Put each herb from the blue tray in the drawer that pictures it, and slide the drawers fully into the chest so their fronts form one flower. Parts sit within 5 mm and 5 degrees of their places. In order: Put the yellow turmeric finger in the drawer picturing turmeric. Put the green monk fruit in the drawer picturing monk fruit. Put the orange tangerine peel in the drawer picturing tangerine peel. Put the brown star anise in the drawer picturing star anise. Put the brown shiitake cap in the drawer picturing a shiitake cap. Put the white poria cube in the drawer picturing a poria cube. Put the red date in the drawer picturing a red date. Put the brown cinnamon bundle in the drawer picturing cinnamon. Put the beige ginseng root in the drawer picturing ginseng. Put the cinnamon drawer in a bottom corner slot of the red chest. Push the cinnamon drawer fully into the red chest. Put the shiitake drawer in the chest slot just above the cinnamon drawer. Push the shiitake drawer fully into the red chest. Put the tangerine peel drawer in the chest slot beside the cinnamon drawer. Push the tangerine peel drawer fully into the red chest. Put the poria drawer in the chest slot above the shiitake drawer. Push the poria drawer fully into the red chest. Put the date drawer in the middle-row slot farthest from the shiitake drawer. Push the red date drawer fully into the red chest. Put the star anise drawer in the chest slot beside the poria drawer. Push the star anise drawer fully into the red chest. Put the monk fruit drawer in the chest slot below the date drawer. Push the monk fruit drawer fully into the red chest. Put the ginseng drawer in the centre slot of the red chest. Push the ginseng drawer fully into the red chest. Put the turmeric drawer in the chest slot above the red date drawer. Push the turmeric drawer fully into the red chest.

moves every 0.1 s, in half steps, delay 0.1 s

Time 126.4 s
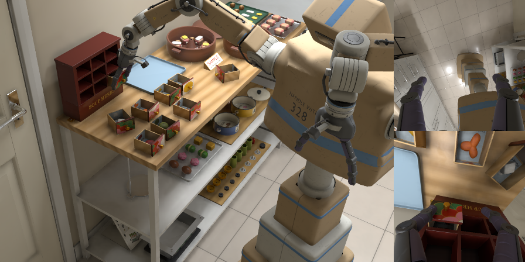C538 R432757650473596511463500407088t500447646i500552647e501661626 L576682454500600500432500574126t500575646i500426647e631624480

R470496519
R477496517
R489496510
hold
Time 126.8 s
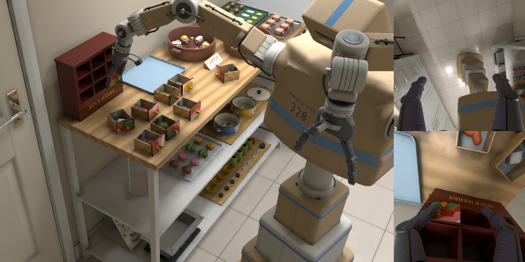C538 R426757654473596510465500406088t500448646i500552647e498667626 L576682454500600500432500574126t500575646i500426647e631624480

hold
hold
R502496501
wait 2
R517496492t500506500i500496500
R531496483500498500500
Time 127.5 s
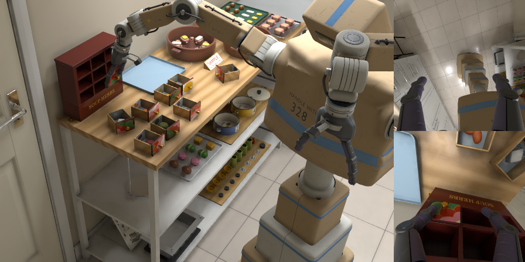C538 R425757654473596510465500406088t500448646i500552647e498668626 L577682454500600500432500574126t500575646i500426647e631624480

R555496479500488500500i500496500
R572496486500474500500t500499500
R583496505500452500500t500505500i500490500
R584498526500434500500t500499500i500496500e535472534
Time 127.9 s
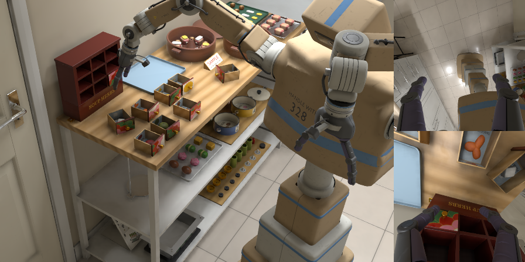C538 R434757651472596508473500404079t500453646i500548647e503659628 L576682454500600500432500574126t500575646i500426647e631624480

R583500540501420498500t500507500i500487499
R579500545501418498500t500498500i500503500
R579502545499416498500
R579500545501416498500t500497500
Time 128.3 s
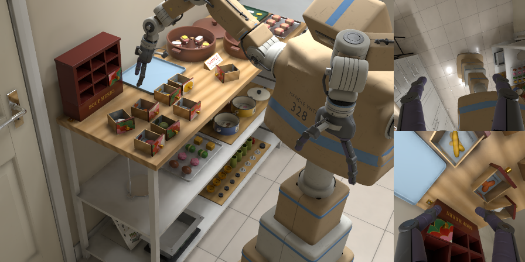C538 R451758657472596493524501403066t500457646i500539647e510655635 L577682454500600500432500574126t500575646i500426647e631624480

R579500545501416498500
R577498545500416500500
R577500545500416500500
R579500545502414501500
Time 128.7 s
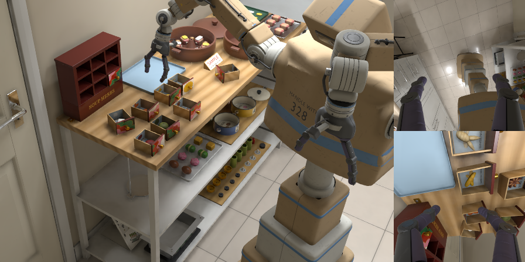C538 R466758666481596479574500433075t500454646i500545647e514659643 L577682454500600500432500574126t500575646i500426647e631624480

R577500545502416499500
R577500545502414499500
R578500543500416500500
R578500543500416500500
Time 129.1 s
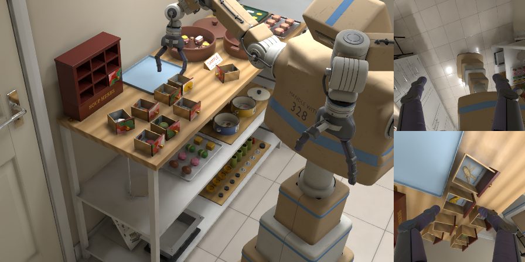C538 R482759675496596473599500487075t500454646i500545647e516665649 L577682454500600500432500574126t500575646i500426647e631624480

R576502541500416500500
R578502543502414501500
R578500541502414501500
R578498541502416499500e487508493
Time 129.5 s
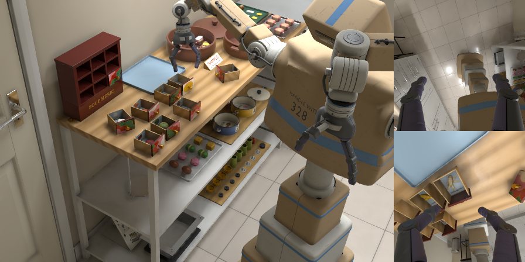C538 R498759684512596475589501545075t500454646i500545647e518671653 L577682454500600500432500574126t500575646i500426647e631624479

R578500541502416501500e483504487
R579500539500416500500e476506481
R579500539500414500500e472516480
R578500541502414501500
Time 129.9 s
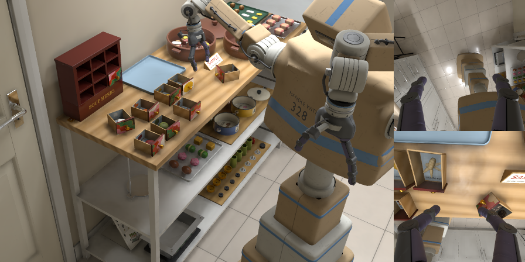C538 R514760693523596487549500587075t500454646i500545647e514673651 L577682454500600500432500574126t500575646i500426647e631624480

R578500541502414501500
R578502541500418500500
R569510537500426500500
R556520529500440500500
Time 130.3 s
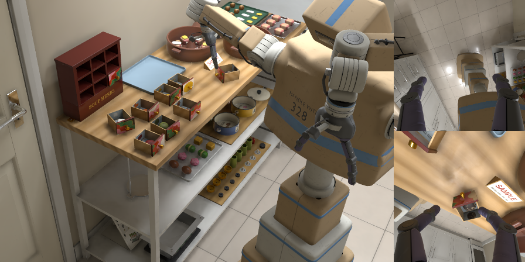C538 R529761701526597502491500600075t500454646i500546647e509678647 L576682454500600500432500574126t500575646i500426647e631624480

R537526518500462500500
R518528509500482500500
R508518502
hold
